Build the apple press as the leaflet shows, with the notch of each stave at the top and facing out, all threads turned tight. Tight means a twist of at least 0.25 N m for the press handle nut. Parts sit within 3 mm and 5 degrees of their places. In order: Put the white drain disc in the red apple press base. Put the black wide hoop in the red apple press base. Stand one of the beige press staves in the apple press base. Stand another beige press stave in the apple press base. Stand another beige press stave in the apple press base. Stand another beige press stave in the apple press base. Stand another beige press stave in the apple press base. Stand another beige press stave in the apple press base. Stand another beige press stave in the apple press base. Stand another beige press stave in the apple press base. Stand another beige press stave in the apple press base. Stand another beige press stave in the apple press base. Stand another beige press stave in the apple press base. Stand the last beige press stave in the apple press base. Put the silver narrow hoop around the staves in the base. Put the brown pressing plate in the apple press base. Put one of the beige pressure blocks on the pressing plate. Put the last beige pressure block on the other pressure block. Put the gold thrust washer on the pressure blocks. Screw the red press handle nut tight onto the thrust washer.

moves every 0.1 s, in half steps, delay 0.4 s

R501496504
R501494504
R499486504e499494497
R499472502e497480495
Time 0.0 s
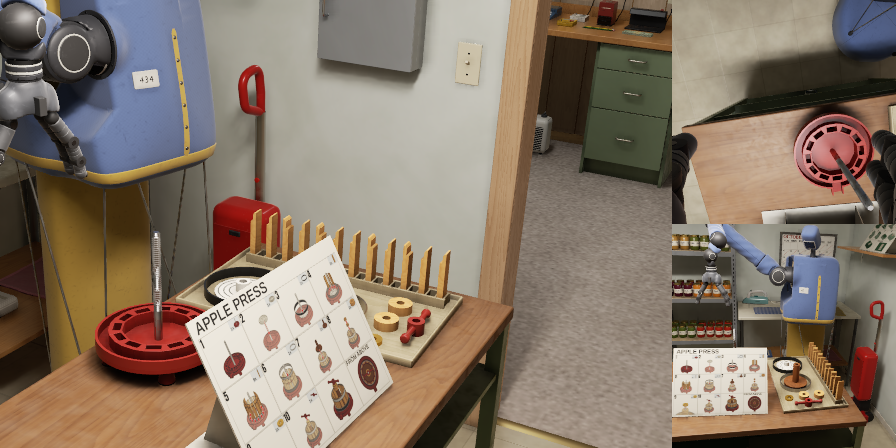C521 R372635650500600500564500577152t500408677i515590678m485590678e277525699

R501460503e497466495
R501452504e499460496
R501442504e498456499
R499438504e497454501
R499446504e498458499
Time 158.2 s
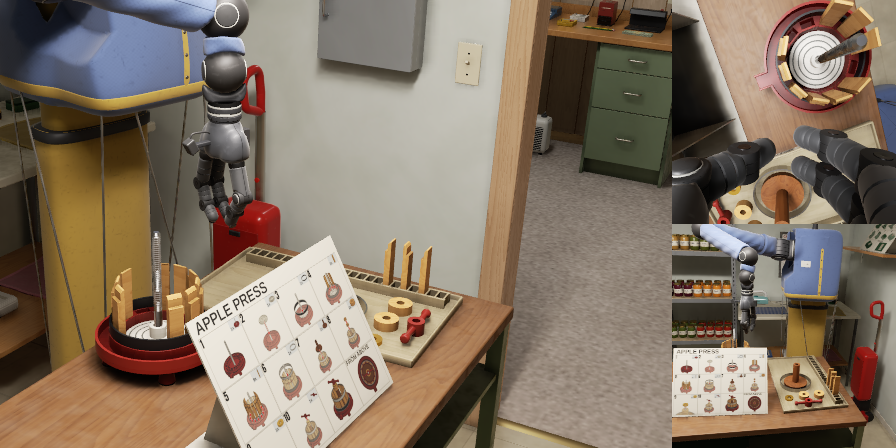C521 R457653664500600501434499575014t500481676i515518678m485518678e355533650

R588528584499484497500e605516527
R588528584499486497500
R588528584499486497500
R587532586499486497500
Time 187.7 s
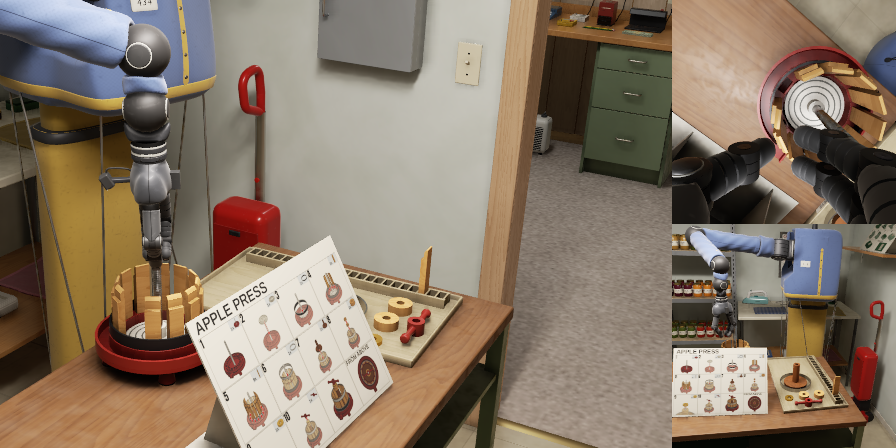C521 R428662642503600502485498599015t500481677i515518678m485518679e323544650

R603518575500476500500
R603524575500476500500e616502505
R602526574498476499500e616500512
R603526575497476497500e617506516
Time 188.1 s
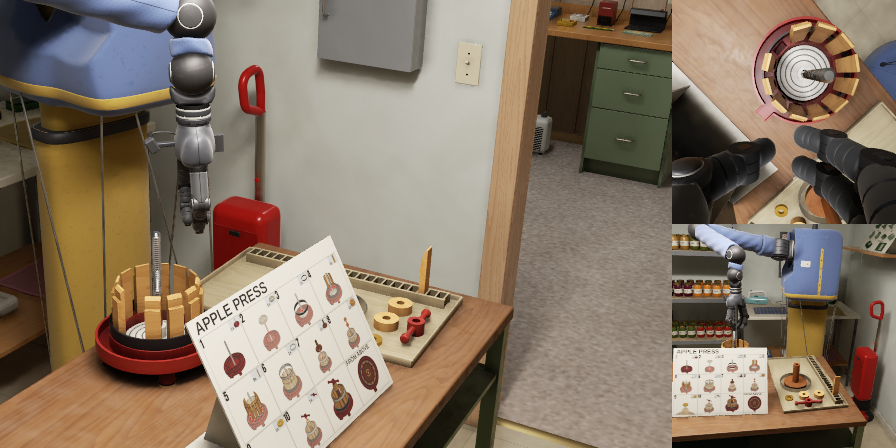C521 R444651652502600501473500596015t500481677i515518678m485518679e341535650

R603528575499476497500e614514519
R602526574499476497500e613518523
R602528572499476497500e612518529
R600526572499474497500e612516536
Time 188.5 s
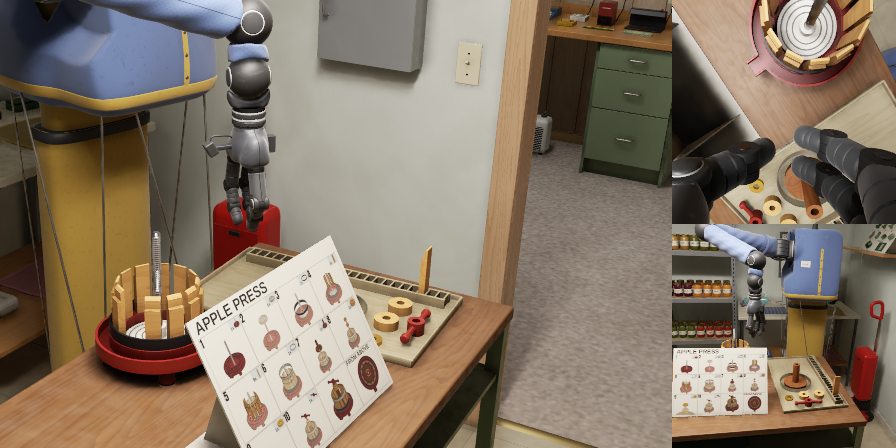C521 R465656667501600501456500590015t500481677i515518678m485518679e367535651

R602526574499474497500e612518542
R602526574497476497500
R602526572497476497500
R602526572499476497500
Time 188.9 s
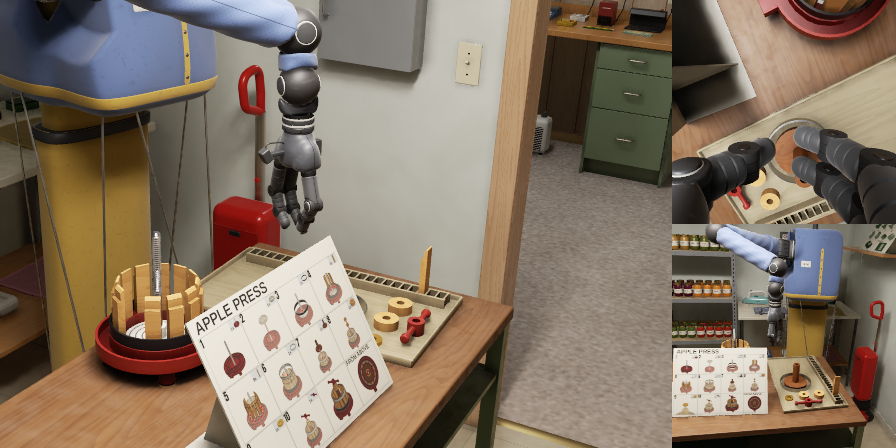C521 R490663684501600500439501580015t500481677i515518678m485518679e391537657

R602528574499478497500e602524560
R602526574497478497500e603520569
R602526574497478497500
R602526572499480497500
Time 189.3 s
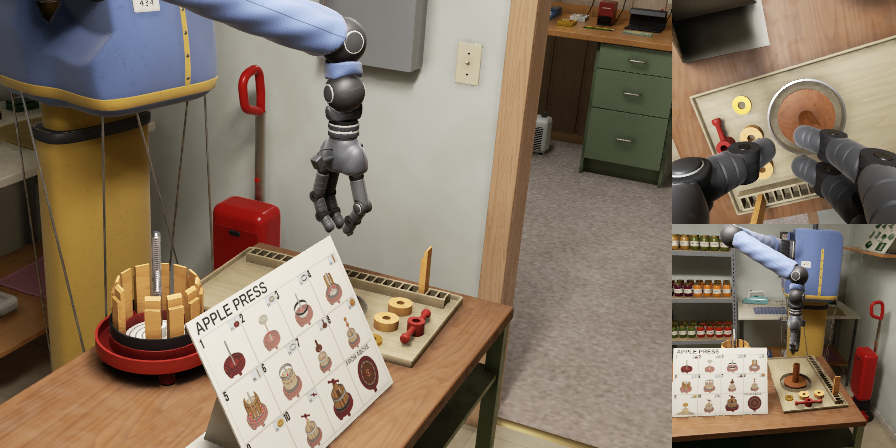C521 R511669698502600499426502567015t500481677i515518678m485518679e415540666

R600526572499482497500
R597530571499482497500
R578536556497486497500
R554542539497490497500
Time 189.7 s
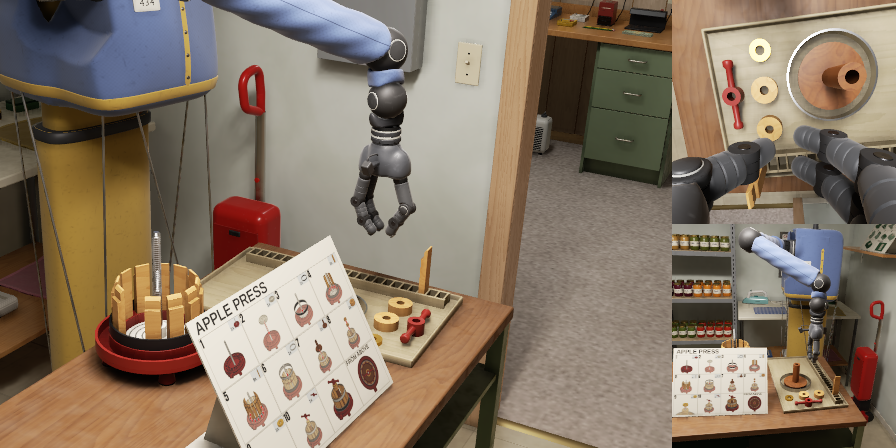C521 R533675714503600498416503554015t500481677i515518678m485518679e437544681

R527528520499494497500e525524527
R506510506e508508509
hold
R497498503
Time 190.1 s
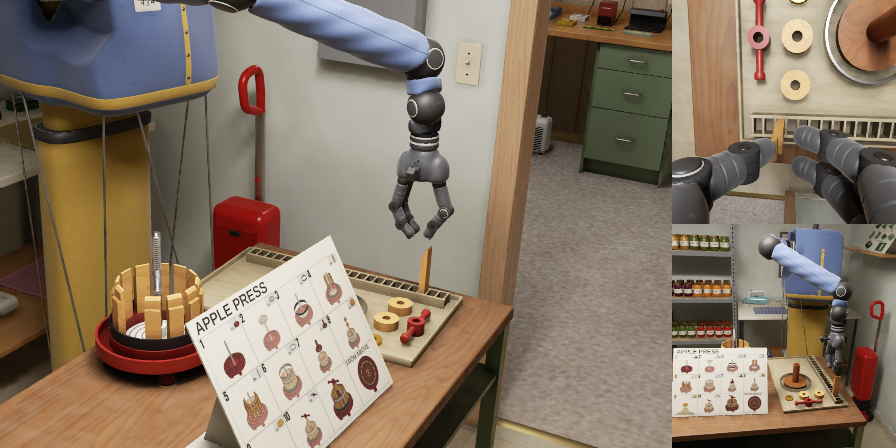C521 R553682727503600498410504543015t500481677i515518678m485518679e454551697

R501498503
R501512504
R498528506499502497500
R496532505
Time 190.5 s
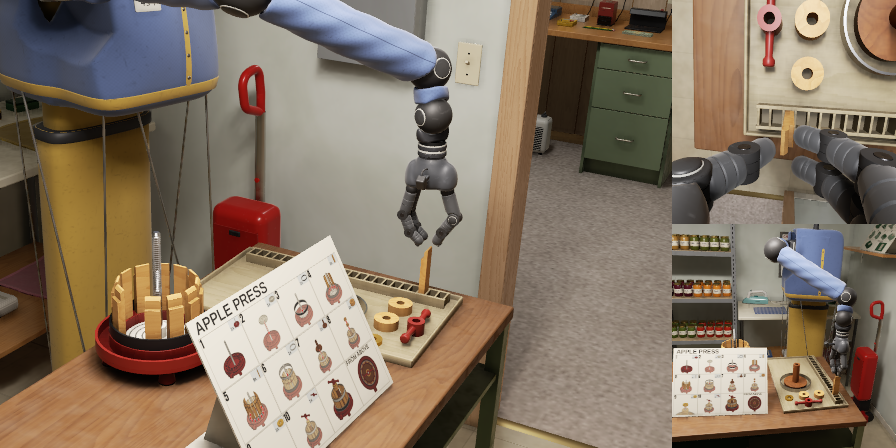C521 R556686729504600498409505541015t500481677i515518678m485518679e457554701

R497526503
R500514500
R499508502
R499502504
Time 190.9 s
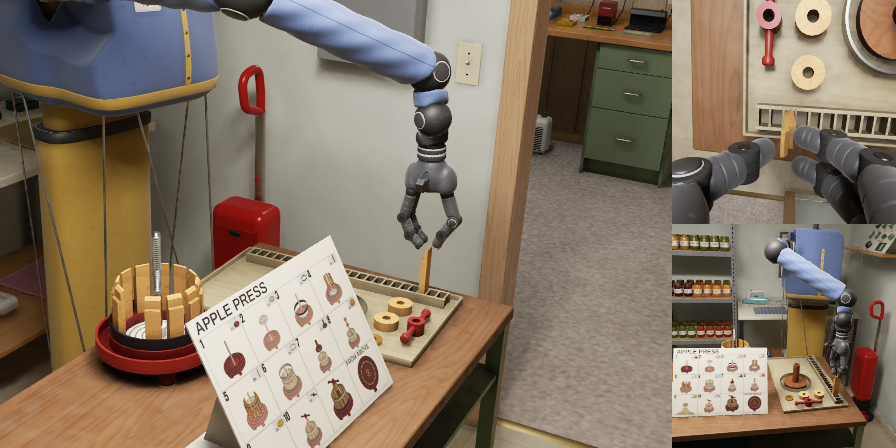C521 R556689730505600498409505541015t500481677i515518678m485518679e458556701

hold
hold
hold
Rt500506500i500495500m500494500
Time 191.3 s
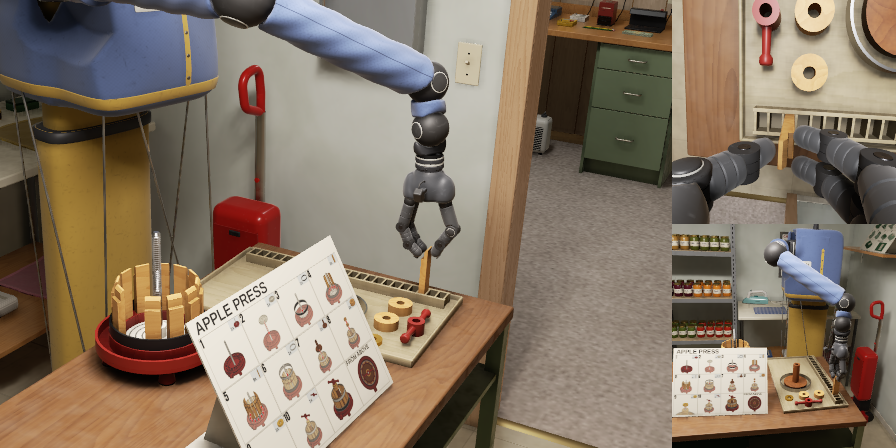C521 R556693729505600498409506542015t500481677i515518678m485518679e458558701

hold
Rt500506500i500495500m500494500
Ri500494500m500494500
Rt500503499i500498499m500497499
Rt500507497i500495498m500494497
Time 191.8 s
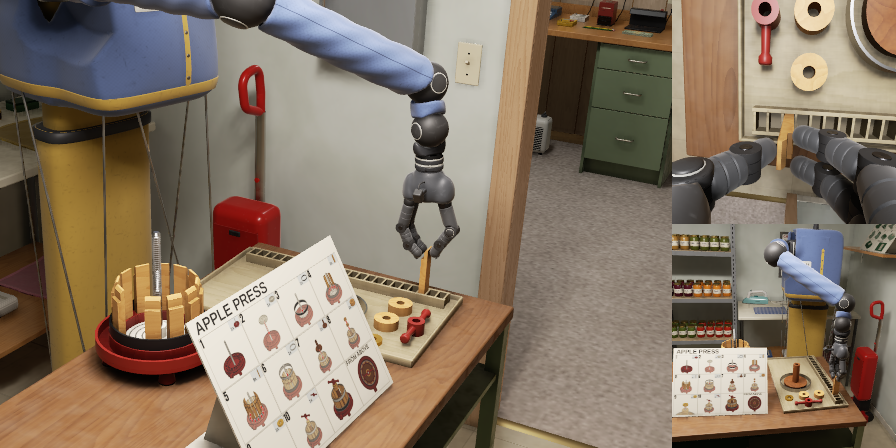C521 R556694730506600497409506542009t500484677i515516678m485515679e458559701

Rt500512494i500493496m500492495
Rt500513494i500491496m500491496
Ri500491496m500490496
hold
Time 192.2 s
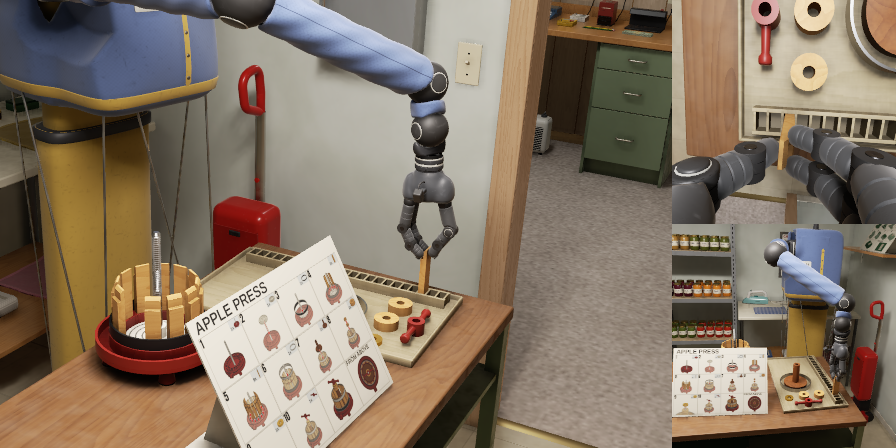C521 R556694730506600498409506542005t500485677i515513679m485512679e458559701

R499480502
R499448502
R492420497
R477410488
R450418473502498501500
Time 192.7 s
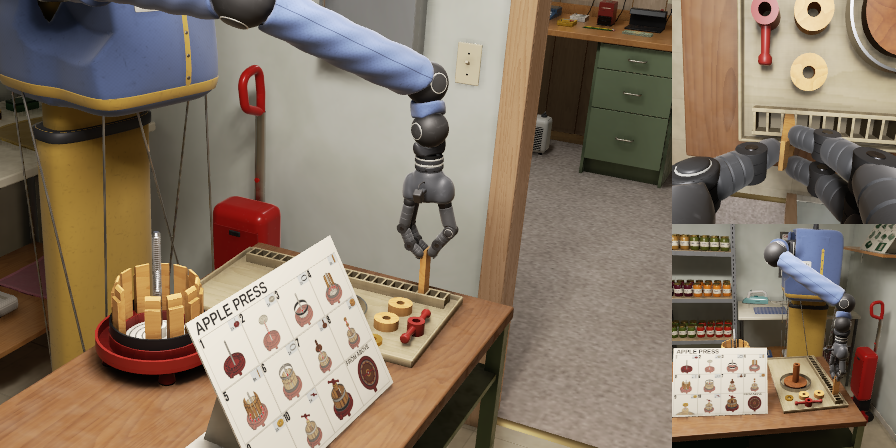C521 R556694730505600498409506542003t500487676i515513678m485512678e458559701

R425432454502492501500e438444441
R408442440502486501500
R403446438502480501500
R403448438501476503500
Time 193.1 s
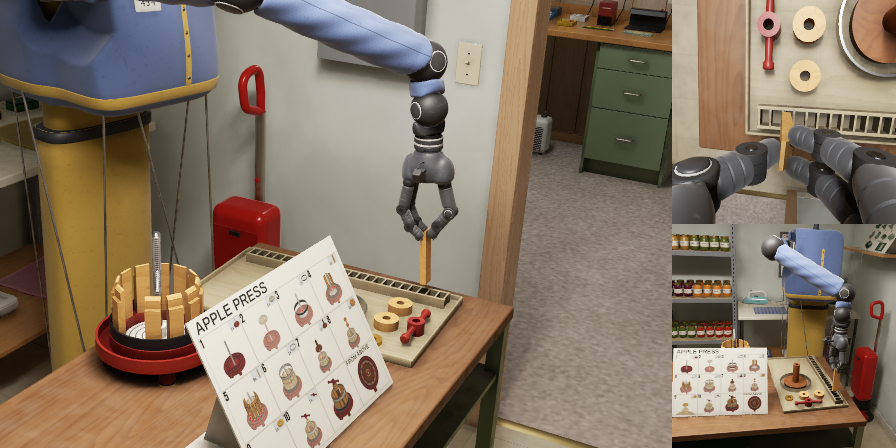C521 R555683729506600497409506542003t500487676i515513678m485512678e454550697

R403446438501472503500
R404448440503470503500
R402448440504470501500e401456450
R403446438504468501500
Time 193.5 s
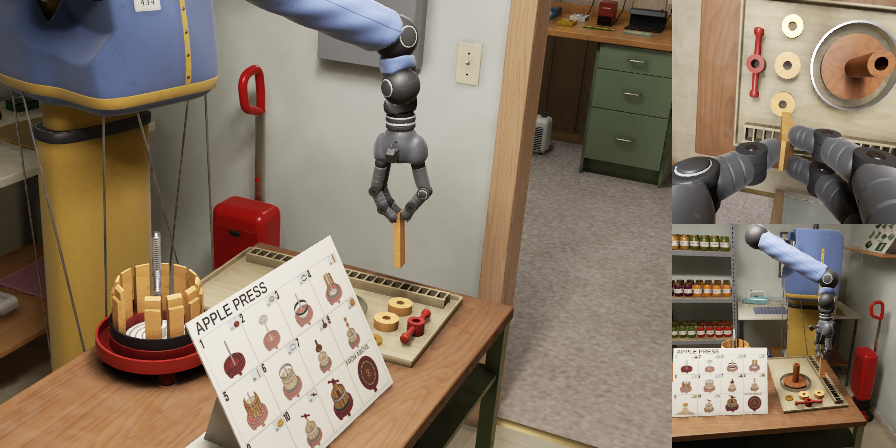C521 R537668717507600499406507533003t500487676i515513678m485512678e437538682

R403446438501466503500
R403446438501466503500
R405446438501466503500e400464471
R403446438503466503500e400464477
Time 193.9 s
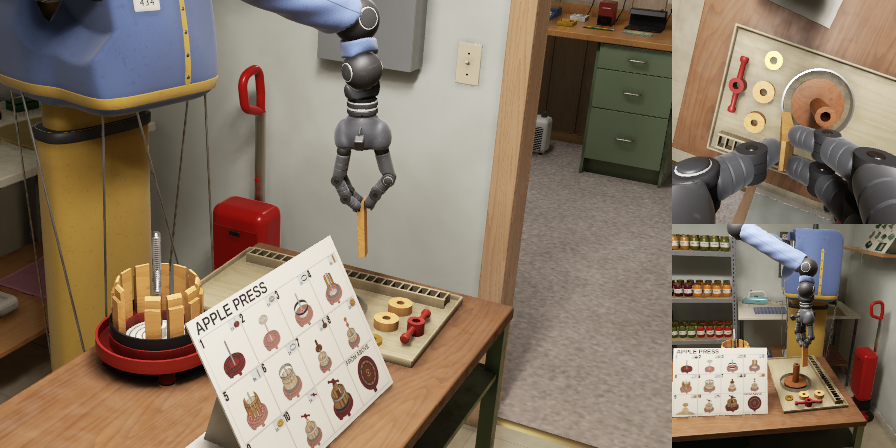C521 R517657704506600502401506513003t500487676i515513678m485512678e416528670

R404446440503466503500e403466482
R402448440503464503500
R405446438501464503500
R403448438501464504500
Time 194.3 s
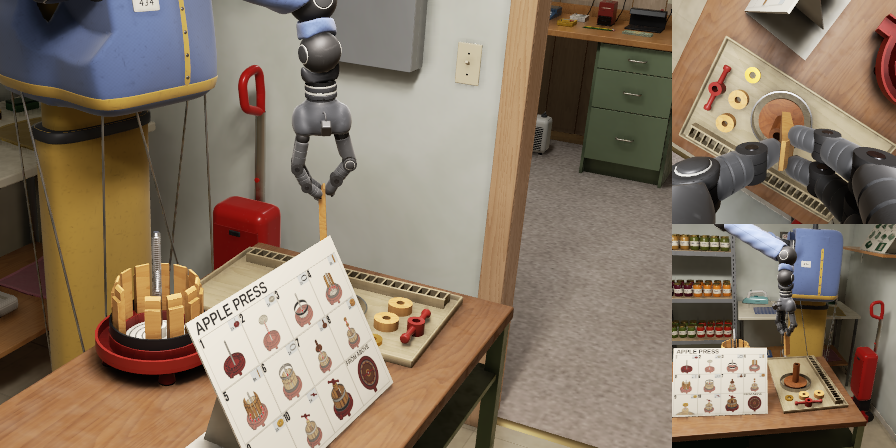C521 R496647690505600504401506489003t500487676i515513678m485512678e393519662

R405448438501466504500e416474499
R405452438501466504500e417476502
R405458438501466504500e419482502
R401468437501466504500e419490502
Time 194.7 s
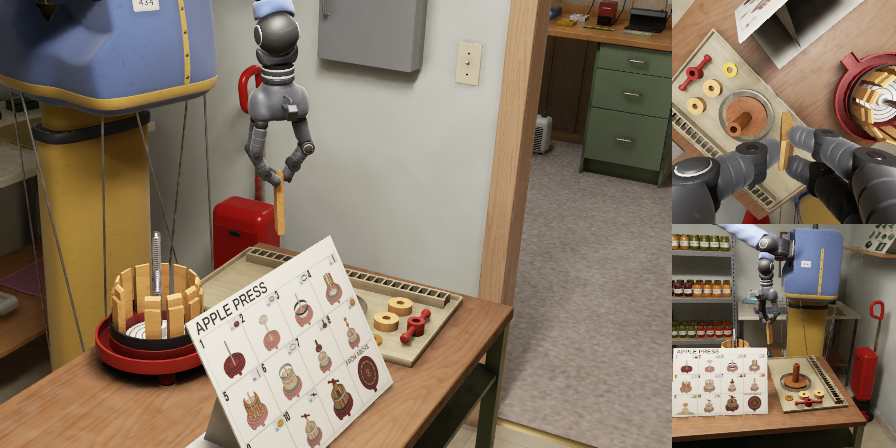C521 R476636677503600507407506465003t500487676i515513678m485512678e371512659

R401480437501468504500e425498502
R403496438501470504500e435508499
R408514442501472504500e442516497
R417534447499472504500e451522494
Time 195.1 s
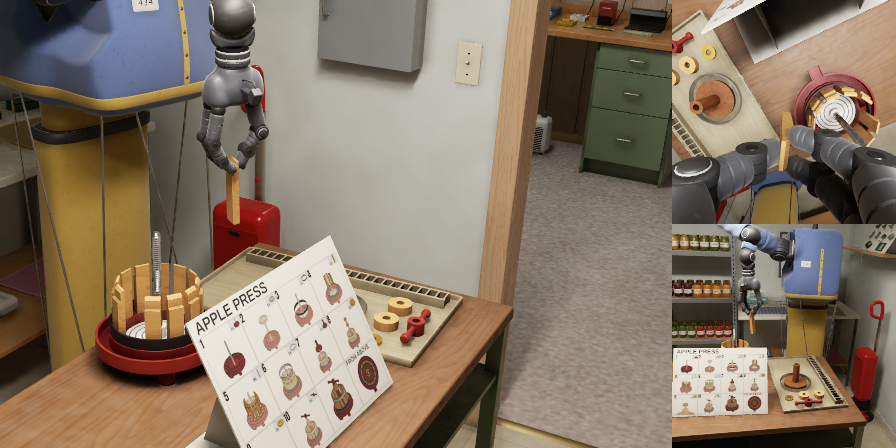C521 R456627664500600509418505443003t500487676i515513678m485512678e351507659

R425556454499474504500e463534490
R439570461499476504500e472552482
R453582471499478504500e480568478
R465590480499480502500
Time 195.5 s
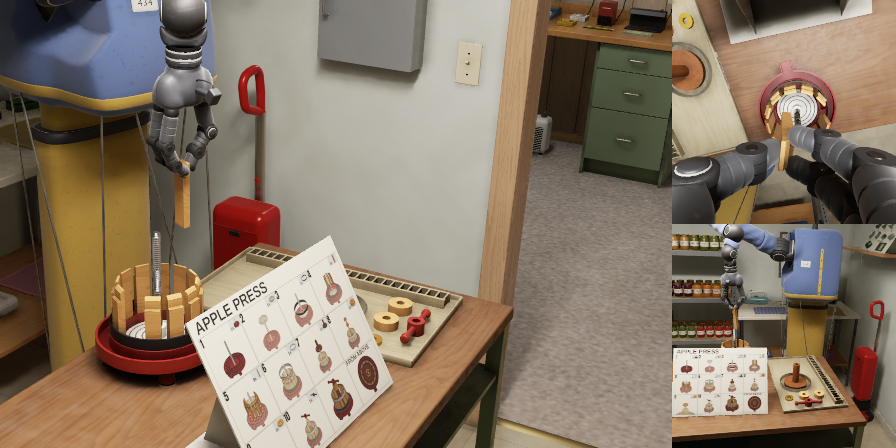C521 R436626651496599510432505426003t500487676i515513678m485512678e335508659

R475592487497482501500
R484592492497486501500
R488592498497492501500e520540486
R492584499e513546485
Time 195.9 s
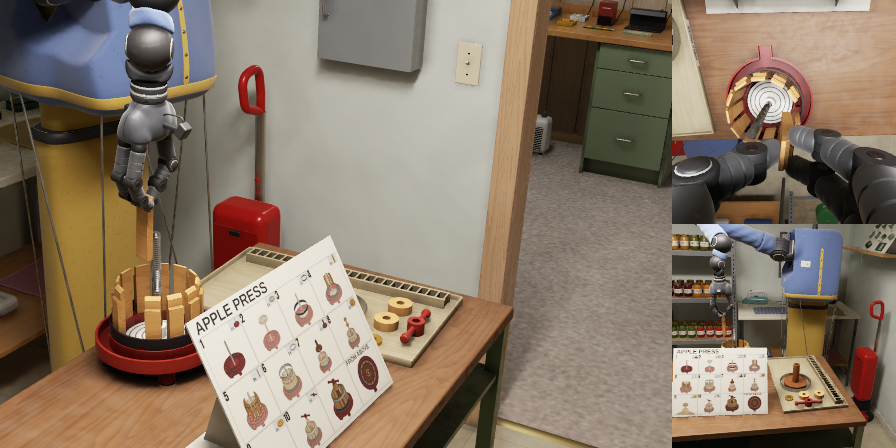C521 R423640642493599509447504415003t500487676i515513678m485512678e328518656

R496574501e501566484
R497552501501500498500e490566486
R497522501e492538493
hold
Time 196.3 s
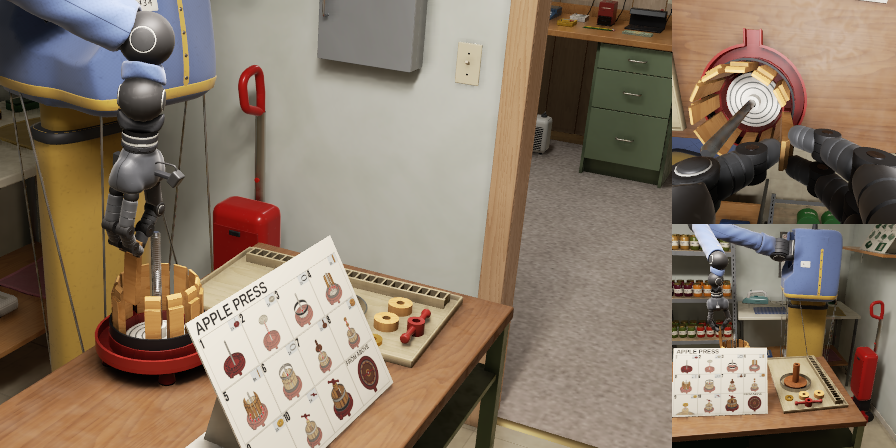C521 R418660639491599508456503410003t500487676i515513678m485512678e330527653

R500494506498500499500
hold
hold
R503498503500494500500e505510497
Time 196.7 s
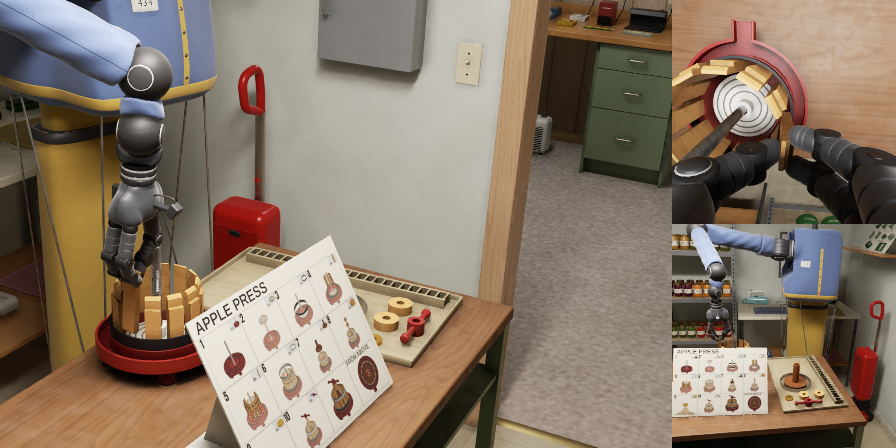C521 R418672638491599508456503410003t500487676i515513678m485512678e330537650

R505500504502490501500e506518496
R505510504e506530494
R503522503e508528494
R501526503e506522496
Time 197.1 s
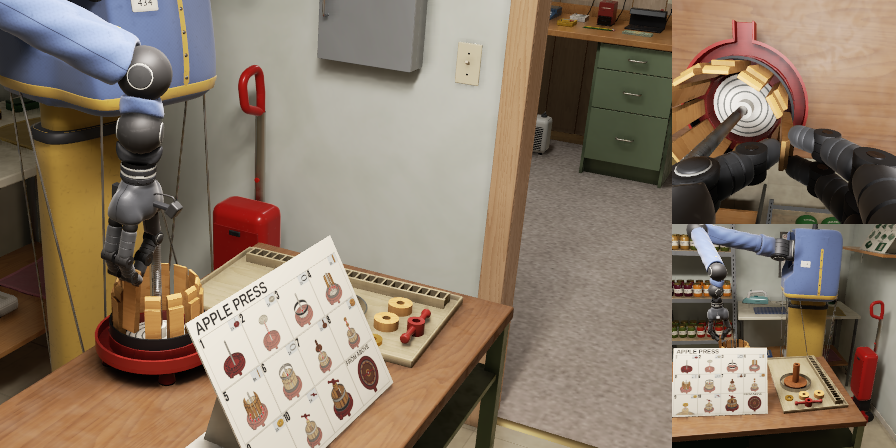C521 R418672639491599507456503410003t500487676i515513678m485512678e330537650

R500520500
R500508500
hold
Ri500490496m500491497
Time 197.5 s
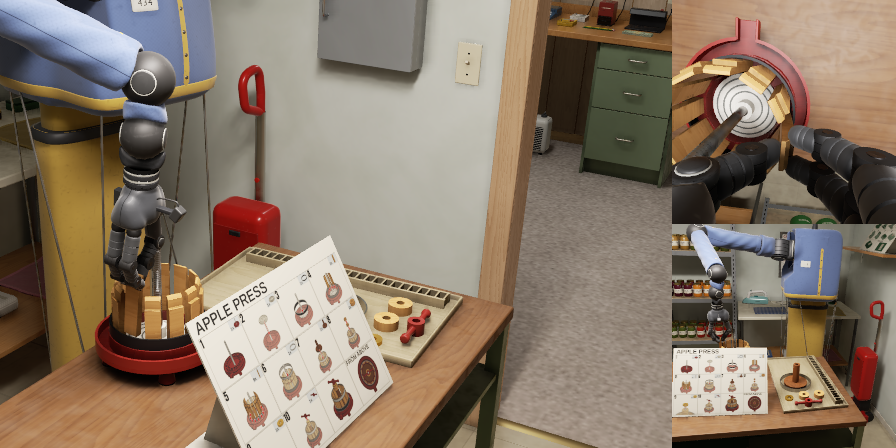C521 R419675639490599508460504408003t500487676i515513678m485512678e331541649

hold
R499498504
R499502504500498500500
R499506504
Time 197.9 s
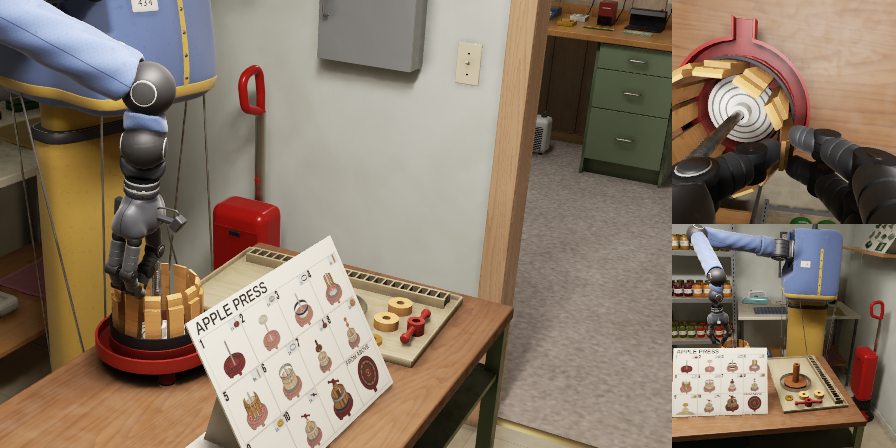C521 R419678638490599508460504408003t500487676i515513678m485512678e332543649

hold
R499500502
R502498501
R503498503498500499500
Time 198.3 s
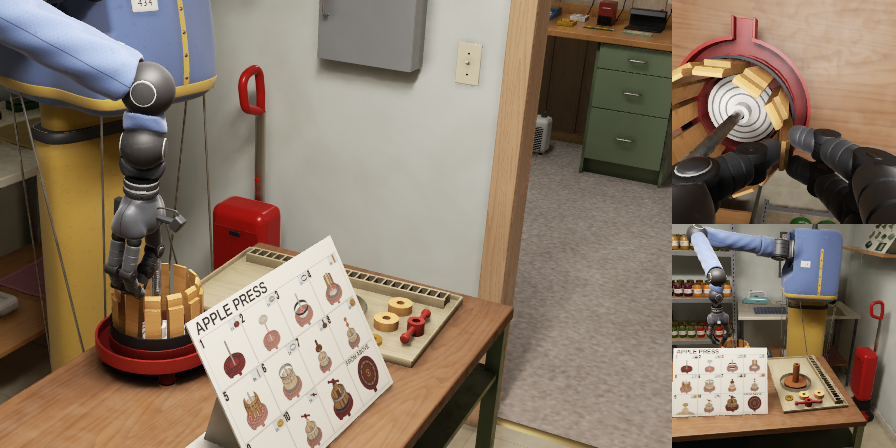C521 R419678638491599508460504408003t500487676i515513678m485512678e331543649

R499498508495500496500
R491498514491500490500e453522503
R486500516490500486500e435534505
R484502516494500487500e437536506
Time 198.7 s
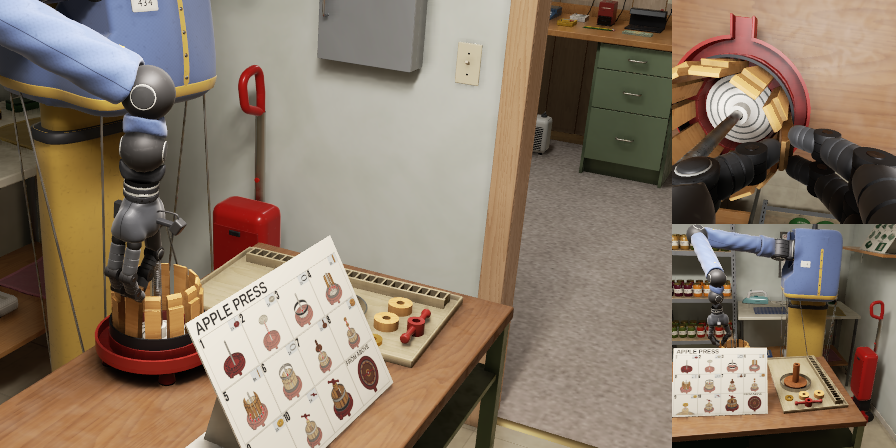C521 R419679638490599508461504408003t500487676i515513678m485512678e332543649

R490500511497500491500
hold
hold
hold
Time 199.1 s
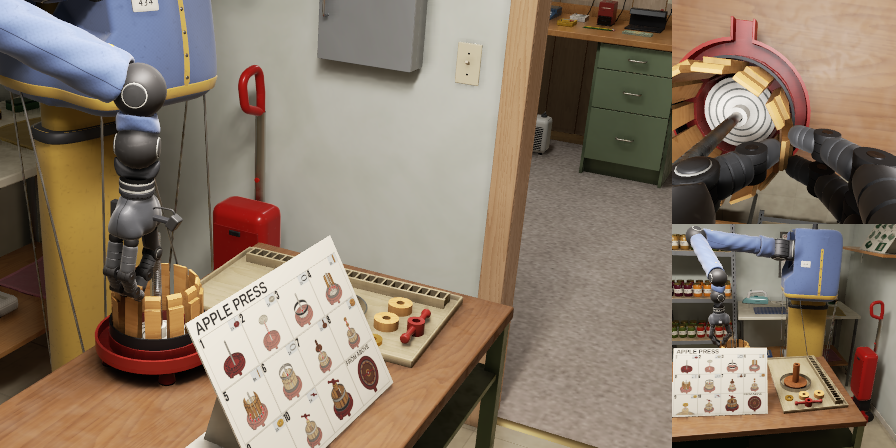C521 R418680640496600503461501408003t500487676i515513678m485512678e324546650

R499504502505500497500
R497512501510500495500
R496516501511500493500
R497516501508500494500
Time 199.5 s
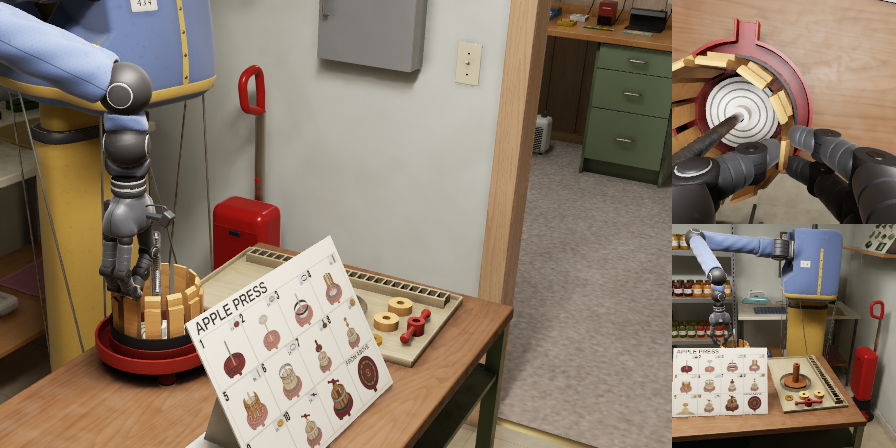C521 R417681641500600502461501408003t500487676i515513678m485512678e319549650

R497512501506500496500
R501508504
R501502504
hold
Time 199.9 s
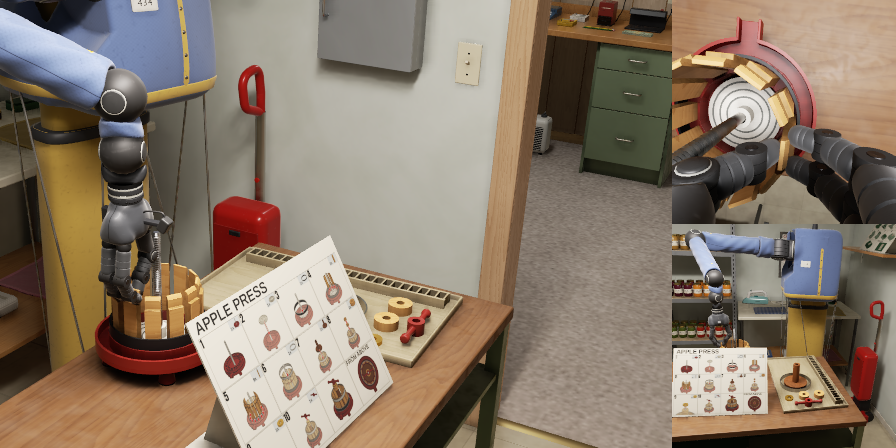C521 R416683641502600507461507408003t500487677i515513678m485512678e317551650

hold
R499498504500500500500t500506498i500495498m500496499
Rt500499500i500499500m500499500
R501496504t500499500i500502500m500502500
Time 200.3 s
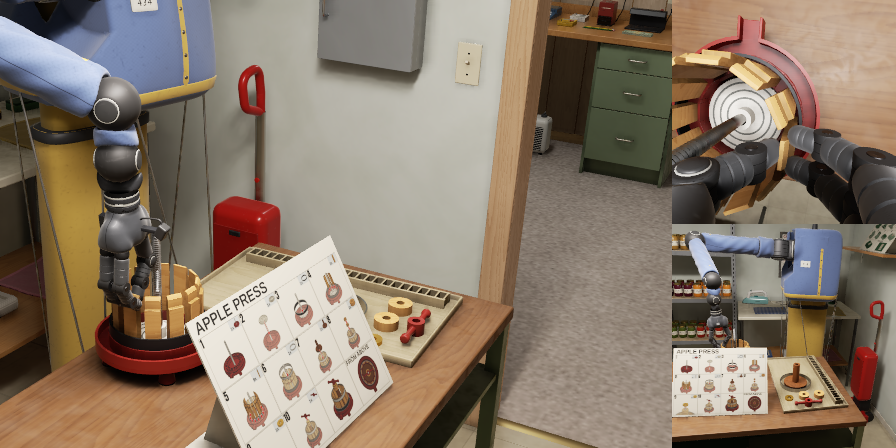C521 R416685641504600509461510408003t500487677i515513678m485511678e317552651

R501490504t500498500i500503500m500503500
R499466504t500497499i500504500m500504500
R499438504t500492499i500508500m500508500
R503410505t500485500i500515500m500516500e487472506
R509392505500502500500t500479500i500522500m500522500e494466506
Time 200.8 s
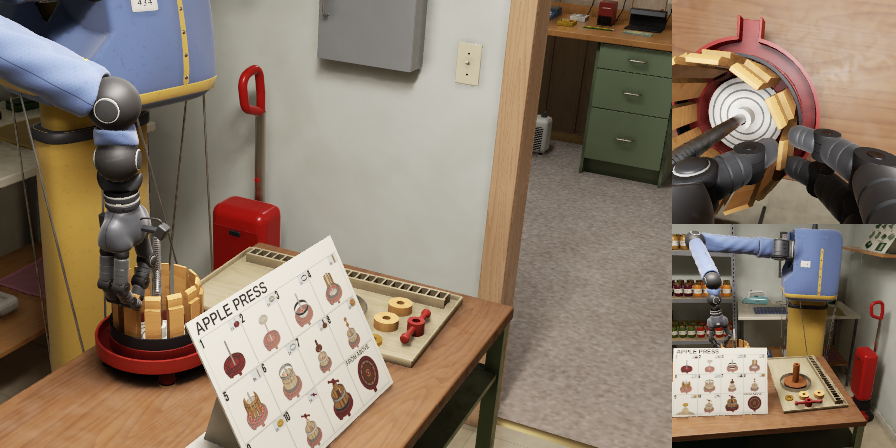C521 R416685641504600509461510408006t500484677i515513678m485512678e317552651

R520382509501512503500t500475500i500525500m500526500e501460504
R531384515501524504500t500474500i500527500m500527500e516462501
R554396522502534507500t500474500i500527500m500527500e544458496
R575412529502540507500t500474500i500527500m500527500e570458492
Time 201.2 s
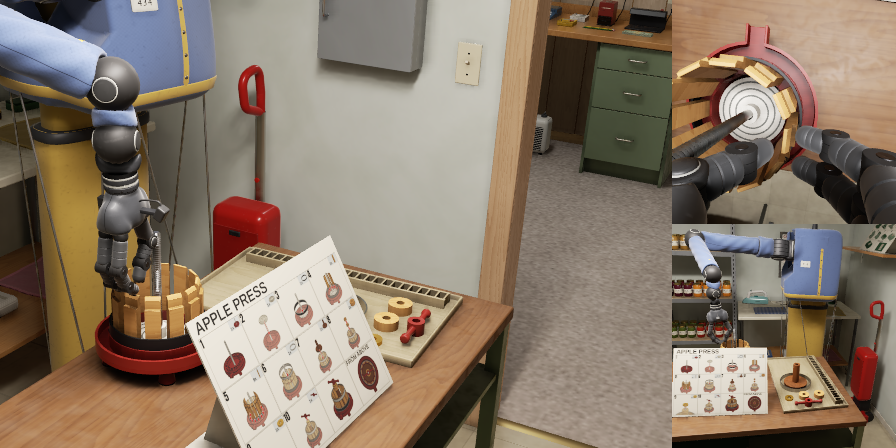C521 R416677641504599509461510408017t500479676i515520678m485518678e313549652

R595444538502544507500t500476500i500527500m500527500e594464490
R607472545502546507500t500474499i500524500m500526499e609476488
R610492550504550508500t500477498i500525495m500524496e613486490
R607496557504552506500t500480494i500519494m500520494e613478498
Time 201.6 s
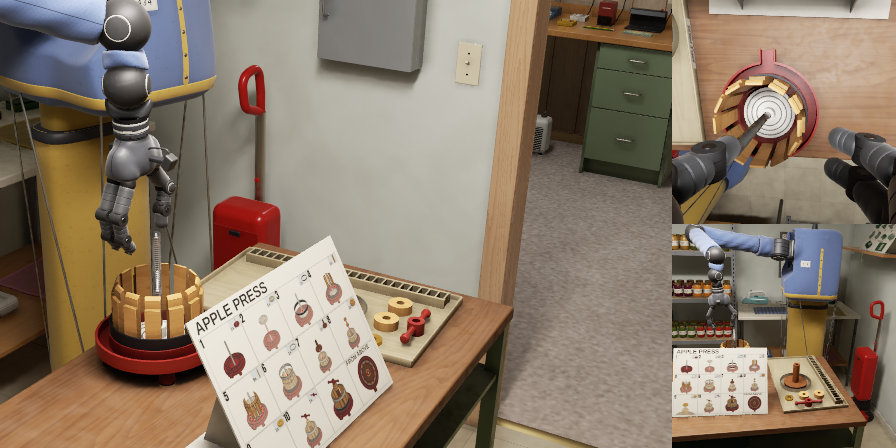C521 R423651643504600509448509415087t500444677i515555679m485554679e316540652

R602500566504552506500m500512495e604472504
R598498573505552504500t500493496i500505497e595484505
R594498578505554504500
R589500581505556504500t500499499
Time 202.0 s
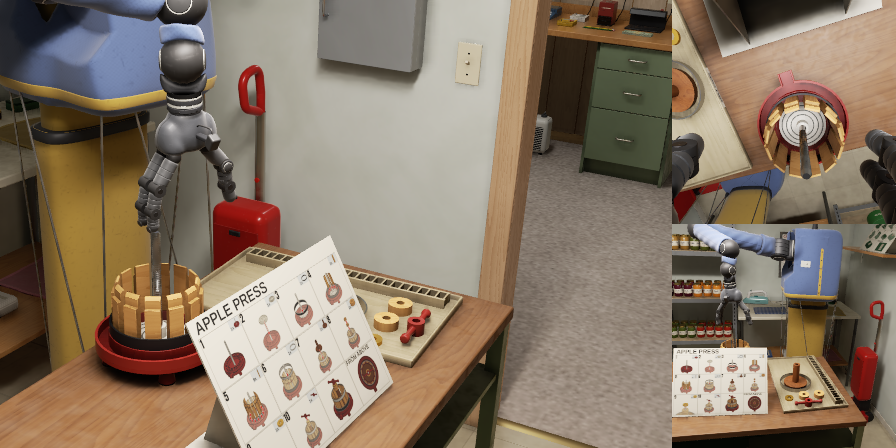C521 R441644650502600509425507434147t500415677i515585679m485584678e337534650

R585504586506556502500
R580510588508556503500e570524505
R576520587508554501500e566530505
R572532581508552501500e560542503
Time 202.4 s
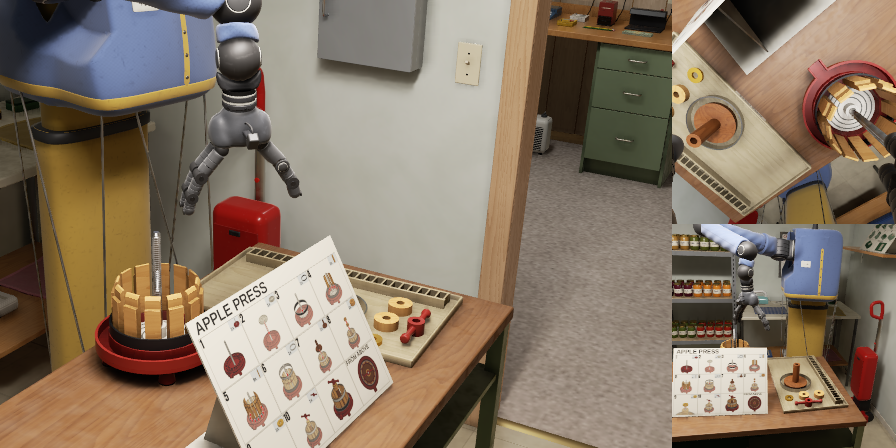C521 R465645665501599512404504472152t500398671i515599673m485600673e359530651

R564550574506550500500e552556501
R556562565507548498500e546562501
R549576556507546498500e538566500
R539584547507544498500e530570499
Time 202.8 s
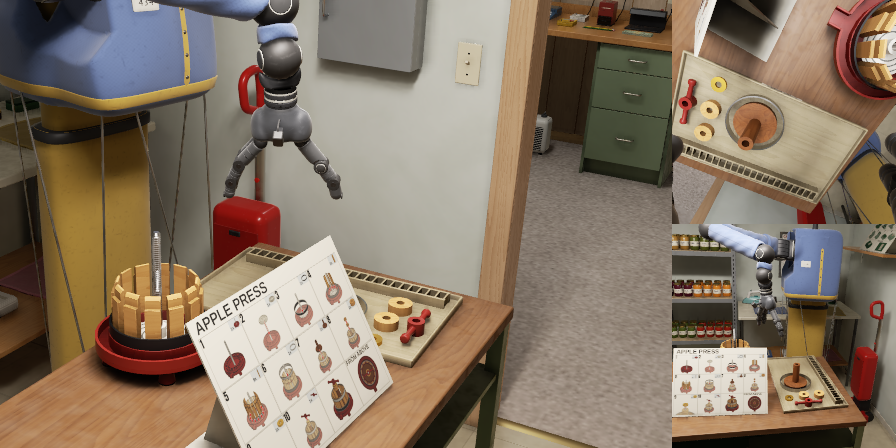C521 R480647681503599515400502507152t500399671i515600672m485600673e375534653

R529590539505542497500
R523590531505540497500
R518592523506538496500
R513594519504534495500
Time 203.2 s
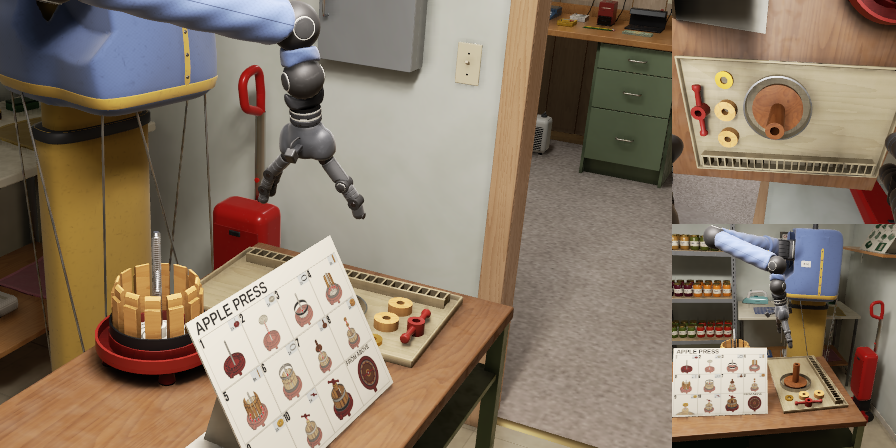C521 R495660696509598517411500545152t500399671i515600672m485600673e386545654

R508594513503532497500e504572501
R507592511503528497500e505564504
R504592508501518498500
R500590506
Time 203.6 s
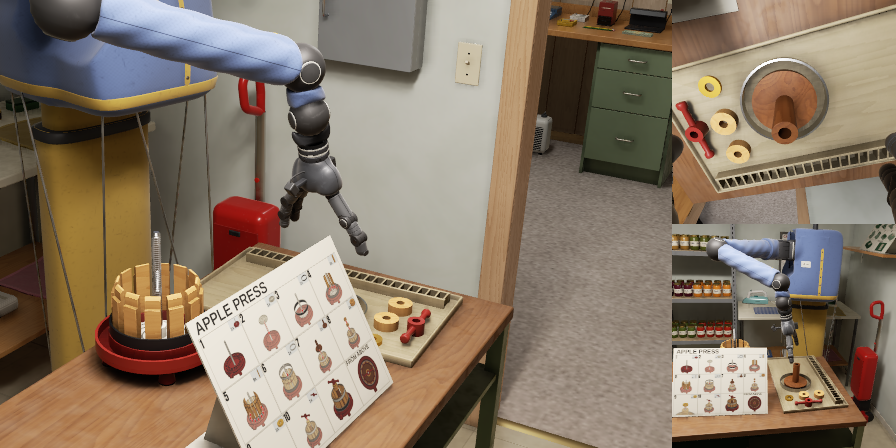C521 R501679703515597518428498569152t500399671i515600672m485600673e391560654

R499580504e500566506
R500564500e496556505
R497536501e497534503
R499510502
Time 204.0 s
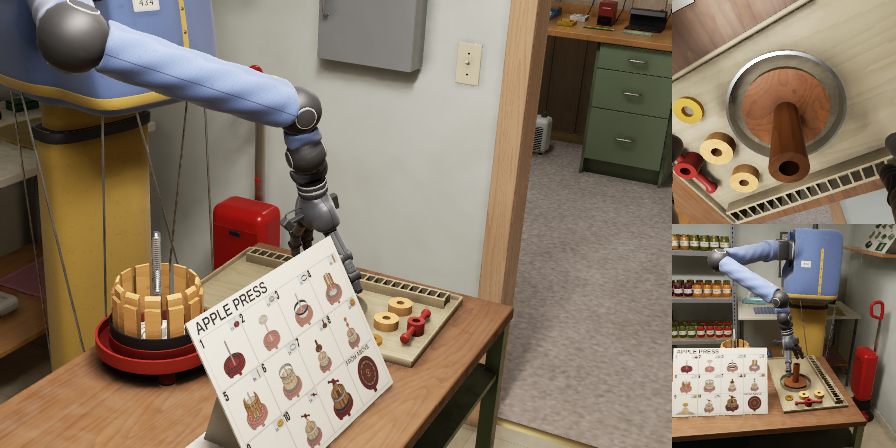C521 R503696706519597517442497581152t500399671i515600672m485600673e393573655

hold
hold
hold
hold
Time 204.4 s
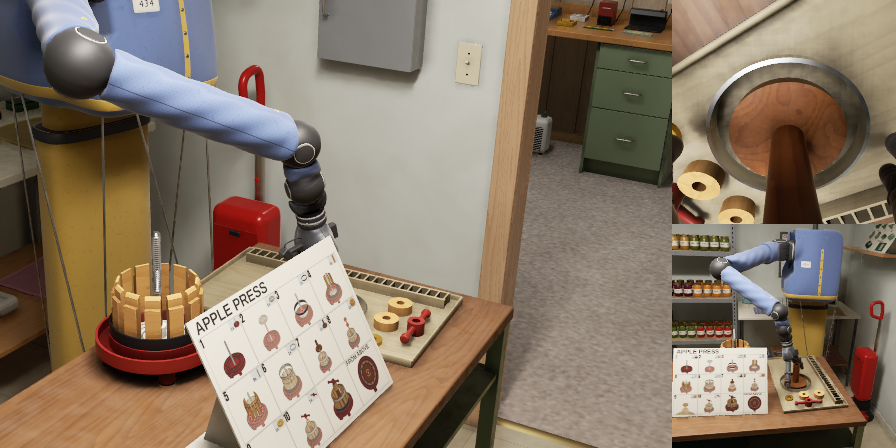C521 R503712706519597517443497582152t500399671i515600672m485600673e394584656

hold
R500498500
hold
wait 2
R496500507501496498500
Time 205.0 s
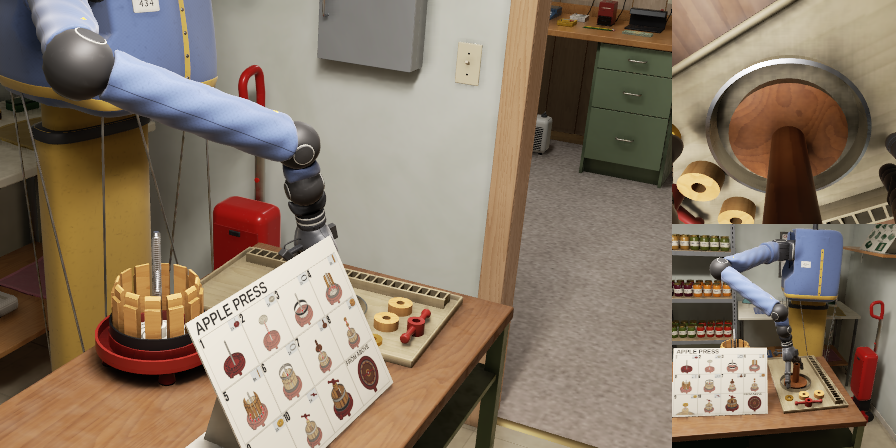C521 R503713706520597517443498582152t500399671i515600672m485600673e394584656

R494508511501494498500
R495524509
R499538504
R499534502
R499518504
